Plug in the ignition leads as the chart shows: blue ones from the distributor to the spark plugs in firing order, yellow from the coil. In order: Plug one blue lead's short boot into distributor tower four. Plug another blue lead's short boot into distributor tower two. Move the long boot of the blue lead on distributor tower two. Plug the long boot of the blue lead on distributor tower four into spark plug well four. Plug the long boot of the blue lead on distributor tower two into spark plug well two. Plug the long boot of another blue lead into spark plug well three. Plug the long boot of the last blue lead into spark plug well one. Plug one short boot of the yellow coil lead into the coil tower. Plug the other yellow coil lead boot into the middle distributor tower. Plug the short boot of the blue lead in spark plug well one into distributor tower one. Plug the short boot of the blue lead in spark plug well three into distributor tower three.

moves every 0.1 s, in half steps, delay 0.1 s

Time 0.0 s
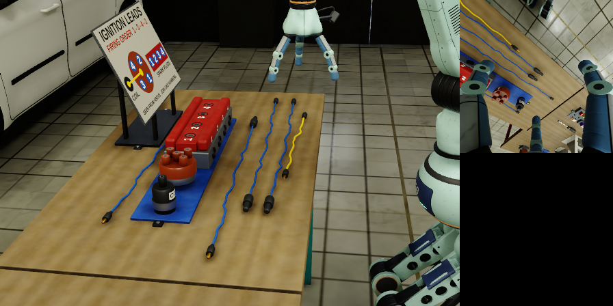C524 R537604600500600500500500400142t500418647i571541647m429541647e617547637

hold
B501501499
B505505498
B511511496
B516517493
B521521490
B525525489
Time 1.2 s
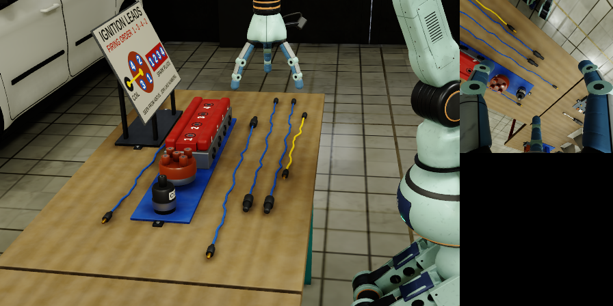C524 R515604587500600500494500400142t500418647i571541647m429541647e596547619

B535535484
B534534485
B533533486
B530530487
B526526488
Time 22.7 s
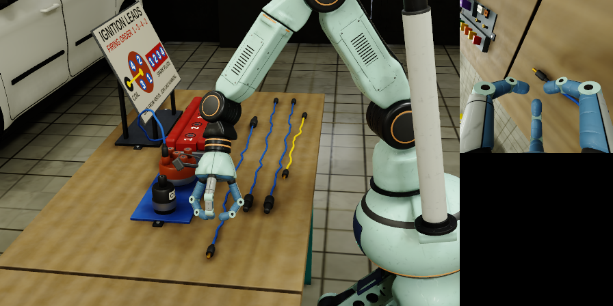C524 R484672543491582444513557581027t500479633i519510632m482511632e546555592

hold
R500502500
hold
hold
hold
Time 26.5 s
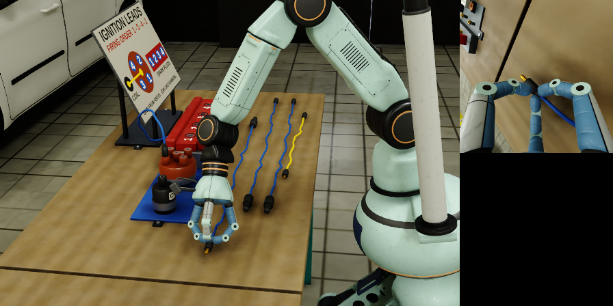C524 R483681539492582443512557581011t500483631i511505632m490505632e537561589

R493438517516482498500t500502499i494498496m506498496
R490444520522476498500i493498496
R489452522526472500500t500503499m507498495
R491456522526472500500i492497494m508497494
R490460524525472501500t500503499i491497494m509497494
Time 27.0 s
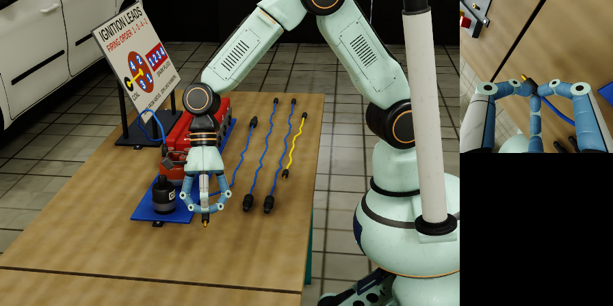C524 R481666545502591459494541591010t500484630i511505632m490504632e545555590

R490464526523470503500t500503498i490496493m510497493
R490466526523468503500t500505498i488495493m512495492
R490470526522470504500t500505498i488494492m513495492
R489472528519468506500t500505498i487494491m514495491
R489474528517468507500t500504499i486495490m515496490
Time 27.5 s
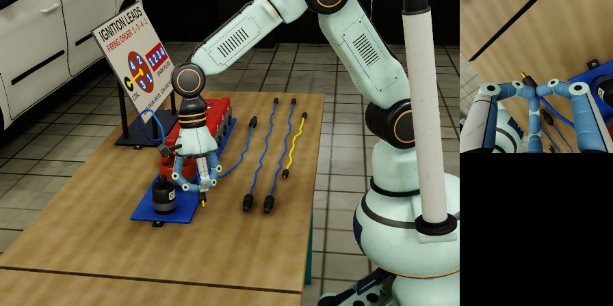C524 R478657553508598480467521592005t500489628i510503632m490501632e547555589

R488476530517468507500t500504499i484495489m515496489
R489478532517468507500t500502500i486496491m513497491
R489480532514466508500m514497491
R489482532512466509500i486495491
R489484534512466509500
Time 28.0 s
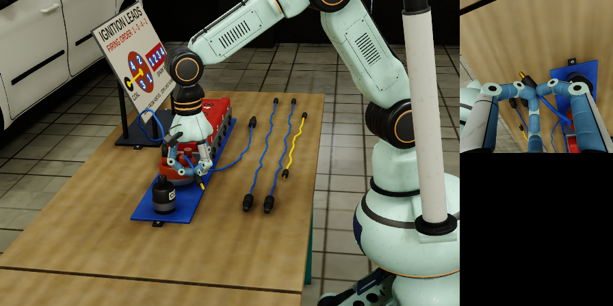C524 R475650562504600496439506579004t500491628i510502633m490501633e548554589

R489486534510466508500t500502500m514496490
R489486534509464510500m515496490
R489488534509466510500t500503500i486495490
R490488537507466509500i485495490
R490488537507466509500
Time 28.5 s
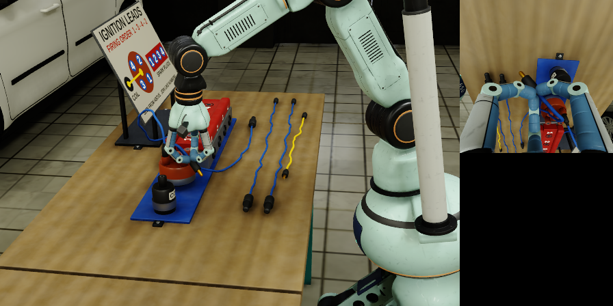C524 R471647572495600505417494555003t500491628i510502633m490501633e552551591

R490490537506464511500t500503499
R488490536506464511500
R487488538506466511500
R490490537504466512500
R490490537503466514500
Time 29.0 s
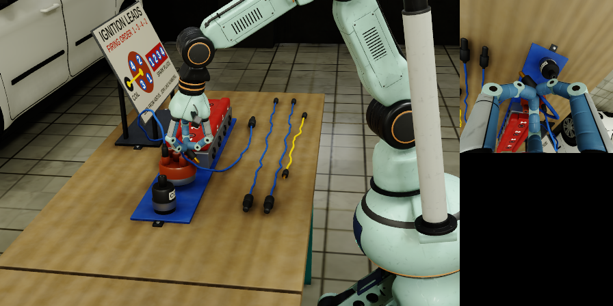C524 R468644582484598506405482524003t500491629i510502634m490501634e557549594

R490490535503466514500
R490488535502468516500
R490490537501468518500
R490490537501468518500
R490490537499468519500
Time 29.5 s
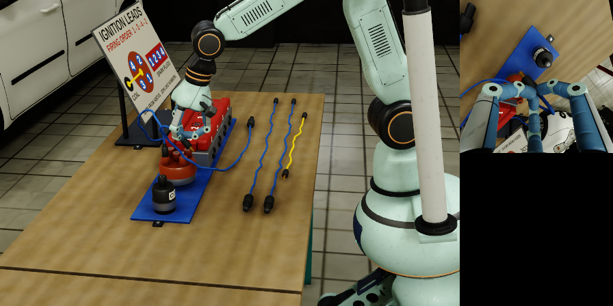C524 R464641592468595500406468493003t500491629i510502634m490501634e564546597

R489490534498468521500
R490492535498470521500
R490492537496470522500
R490492537493470523500
R489492539493470523500
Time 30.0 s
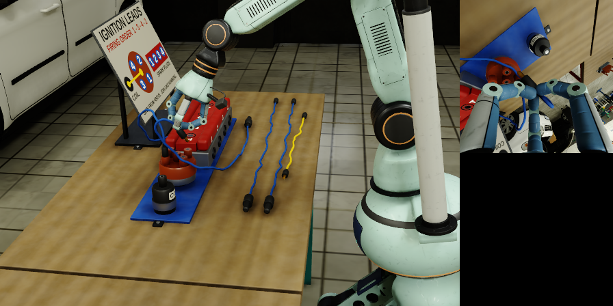C524 R461638601452587485419450468003t500491629i510502634m490501634e568545600

R489494539491472522500
R488494536489474523500
R487494538488474525500
R486496540488474525500
R484496541486474525500
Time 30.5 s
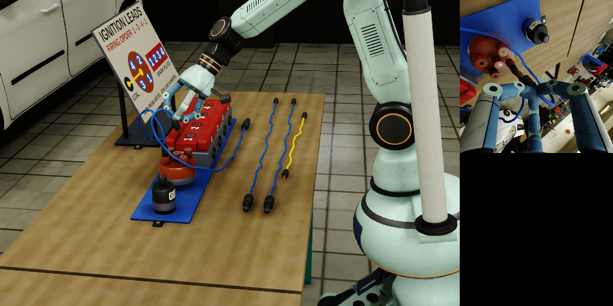C524 R458636611442573464442431457003t500491629i510502634m490501634e565546604

R485500543484474524500
R484506545482476523500t500504498i483494487m517495487
R484518545480476522500t500504499i484494488m517495488
R486530540481478520500t500503499i485495489m516496489
R491540527488486513500t500504498i483494487m518495487
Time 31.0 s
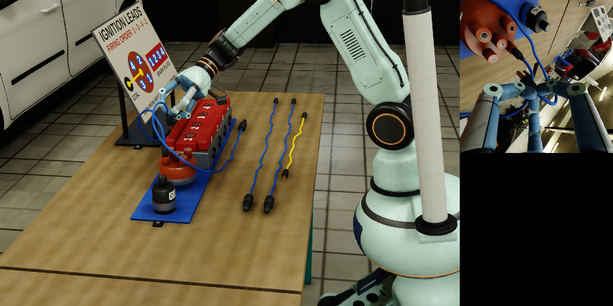C524 R454638622440552439468415458003t500492629i509502634m490501634e551554617

R496542511t500506497i482493485m519494485
R500528500499500502500t500505498i483494487m518495487
Rt500503499i484495489m516496489
Rt500503499
Ri484494488m517495488
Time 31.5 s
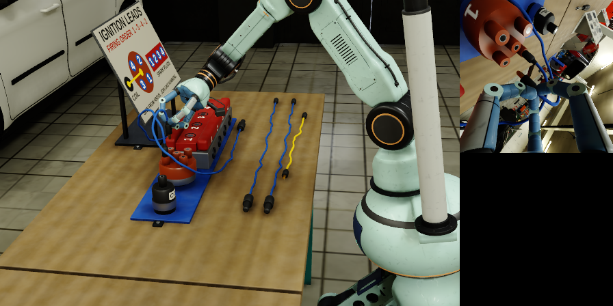C524 R453645625440547435474412460002t500492629i509502634m490501634e544561624

hold
hold
R502512501500500504500
R503524503503500510500
R503526503503500510500
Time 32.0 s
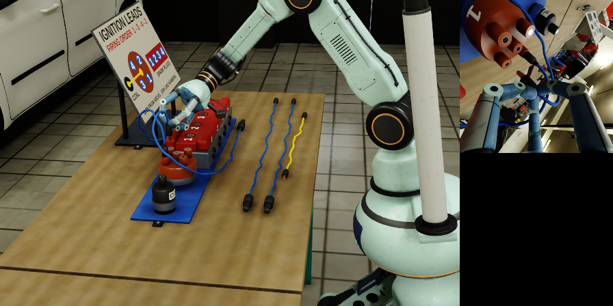C524 R453647625439546435476412460002t500492629i509502634m490501635e544561624

R503522503503500508500
R502514501
hold
hold
hold
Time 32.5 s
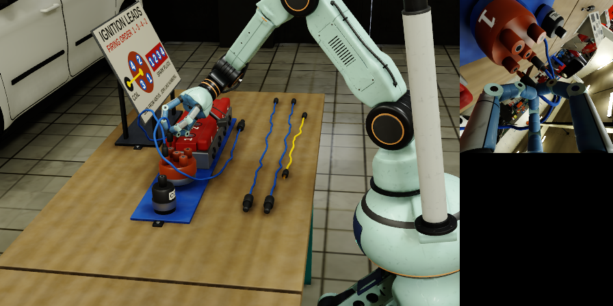C524 R454650625437544436480411458002t500492629i509502634m490501635e543563625

hold
R500504500
R500508500499500502500
R500510500
R499510502
hold
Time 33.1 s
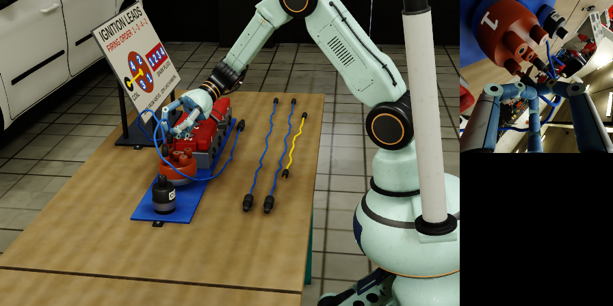C524 R454652625437544436480411459002t500492629i509502634m490501635e542563626

R500502500
hold
hold
R500506500
R500512500
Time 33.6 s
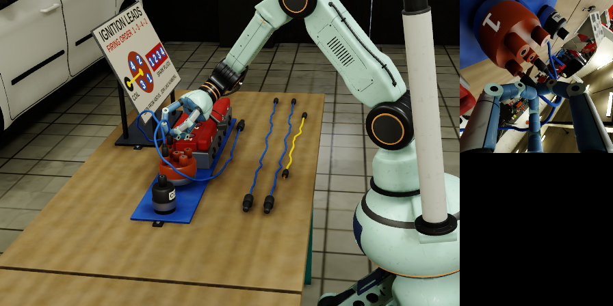C524 R454653625437544436480411458002t500492629i509502634m490501635e542564626

R500516500t500504498i483494487m518495487
R500518500t500505497i482493485m519494485
R500518500t500506496i480492484m521493483
R500520500t500507496i480491483m521492482
R498522499m522491482
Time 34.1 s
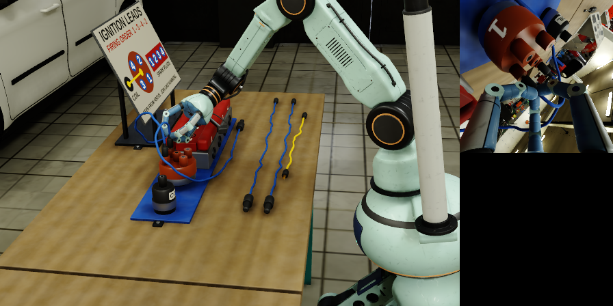C524 R454655625437543436481411459002t500493629i509504634m490502635e540565627

R498524499i480489483
R497520501
R497516501
R498510499i479488482
R498502499t500505496
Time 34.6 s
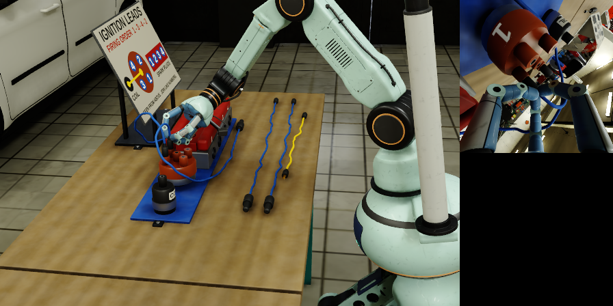C524 R454657625437543436481411459001t500495629i509505635m490504636e539566628

R498496499
R497492501
R499492502t500505497i481490485m521492484
Ri480491484m521492483
R500496500t500507495i479491482m522492481
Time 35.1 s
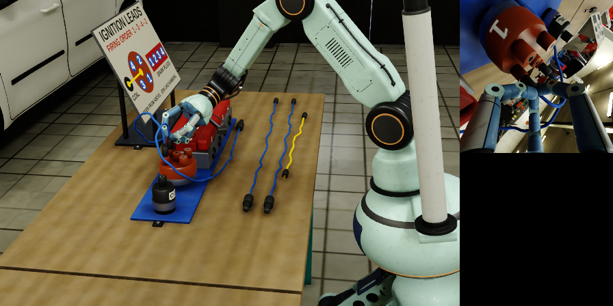C524 R454656625437544436480411459001t500493629i509502635m490501636e540565627

Ri479491482m523492481
R500500500t500508495
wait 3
Rm522491481
Rt500504497i484494486m517494485
R500498500t500495501i496501493m504501492
Rt500488503i507507497m493507496
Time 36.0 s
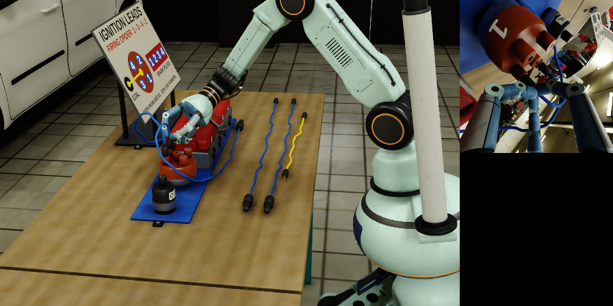C524 R454656625437544436480411459001t500493629i509502635m490500636e540565627

Rt500487504i510509498m491509497
R502498501t500488504i511509500m490510500
Rt500492502i506504501m495506501
hold
Rt500500499m501500500
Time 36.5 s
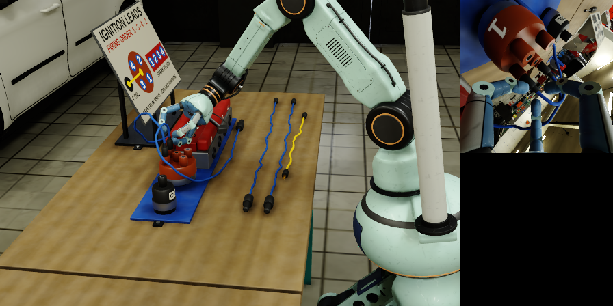C524 R454655625437544436480411459028t500477633i519511632m481511632e540565627

hold
Rt500502500
R508490507
R519476518
R537460526
R554450526
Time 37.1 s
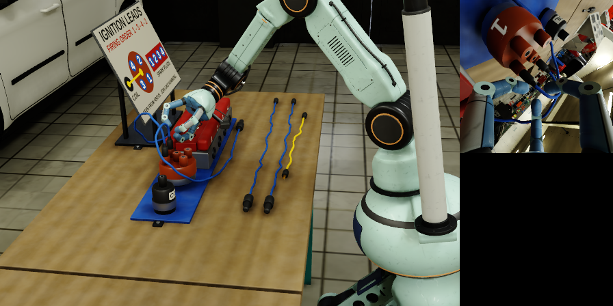C524 R456652628437544436480411459027t500479633i519511633m482510632e542563627

R570442519
R581442508
R587446498
R592448491
R592452485
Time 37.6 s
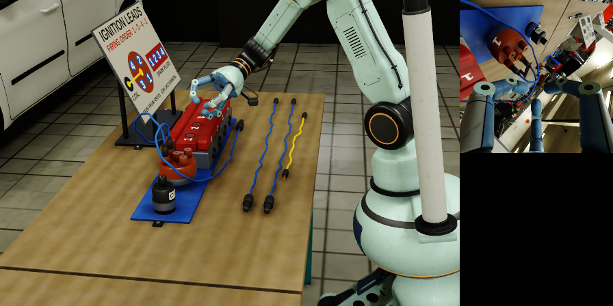C524 R480635630436544437480411459026t500479633i519511633m482510632e561550618

R592456481
R584460480
R568468482
R541480488
R515494495
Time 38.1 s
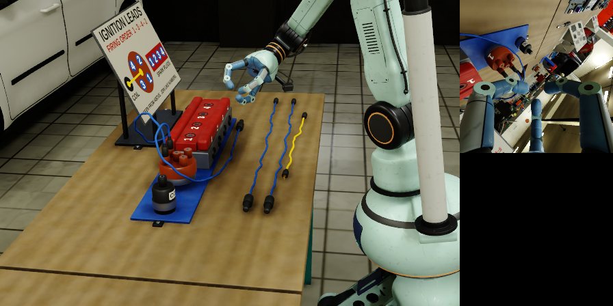C524 R499626626436544437480411459026t500479633i519511633m482510632e573544608

R503500499
hold
hold
B500499500
B500497500
B500493500
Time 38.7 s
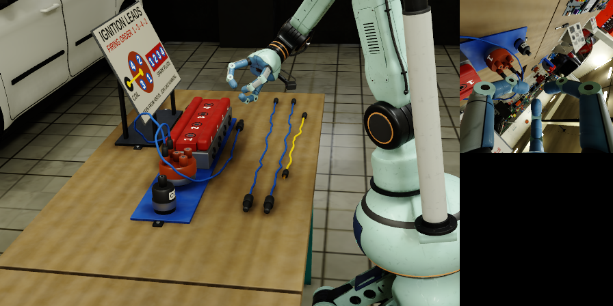C524 R500625626437544436480411459026t500479633i519511633m482510632e574544607

B500490500
B500487500
B500485500
B500482500
B500479501
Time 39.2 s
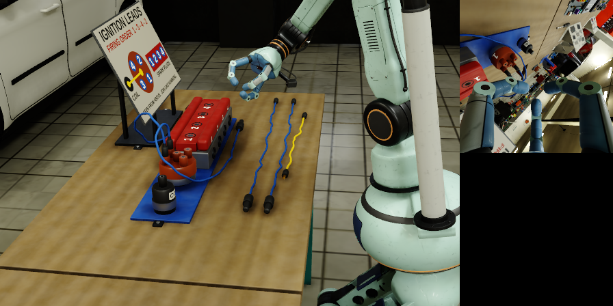C524 R501625632437544436480411459026t500479633i519511633m482510632e574544612

B500477501
B499475500
B499473500
B500470500
B500469501
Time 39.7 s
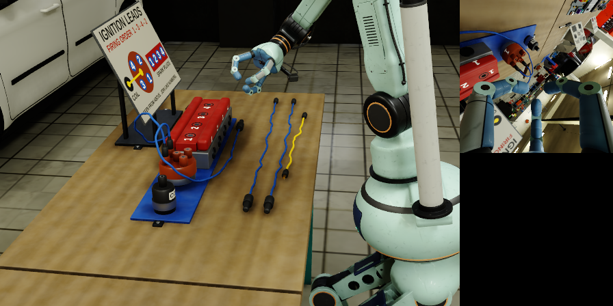C524 R503625644437544436480411459026t500479633i519511633m482510632e577544625

B500467501
R500500500 B500465501
B500464500
B499463500
B499462500
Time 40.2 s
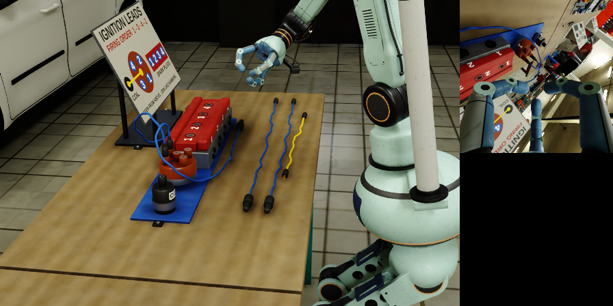C524 R506625662437544436480411459026t500479633i519511633m482510632e579544643

B500461501
B500461501
B500461501
B500461500
B499461500
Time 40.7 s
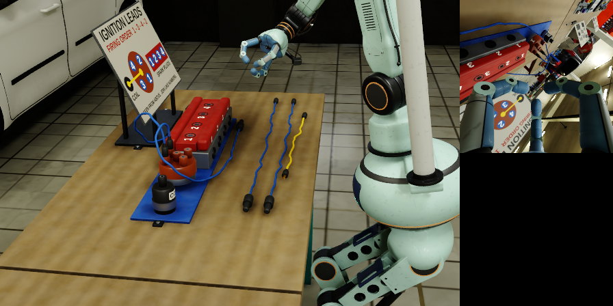C524 R509625683437544436481411459026t500479633i519511633m482510632e583544664

B499461501
B500462501
B500464500
B500464500
B500465501
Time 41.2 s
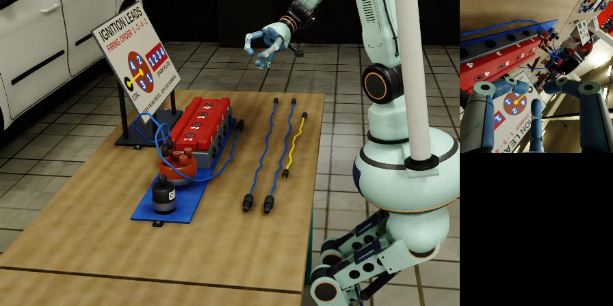C524 R513625704437544436481411459026t500479633i519511633m482510632e586544685

B499467501
B499469500
B500471500
B500473501
B500475501
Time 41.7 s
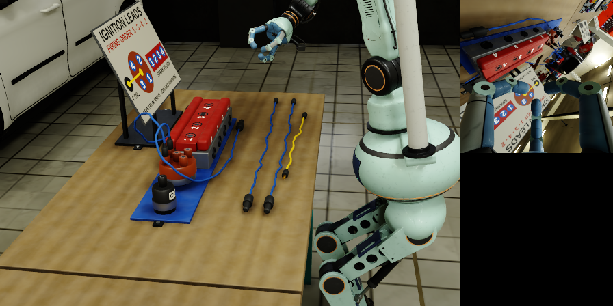C524 R516625721437544435481411458026t500479633i519511633m482510632e589544703

B500477500
B500479500
B500482500
B500485500
B500488500
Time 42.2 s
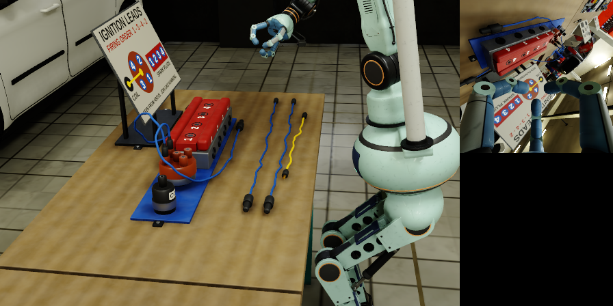C524 R517625733438544435481411458026t500479633i519511633m482510632e591544715

B500491500
B500494500
hold
hold
hold
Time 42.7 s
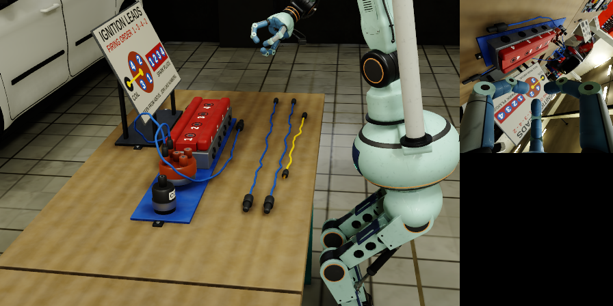C524 R518625738438544435481411458026t500479633i519511633m482510632e592544719

Rt500498502i502501502m498501503
Rt500486510i513507511m487508511
Rt500468515i532518516m467519516
Rt500453513i545526512m454526512
Rt500453504i540523504m459524504
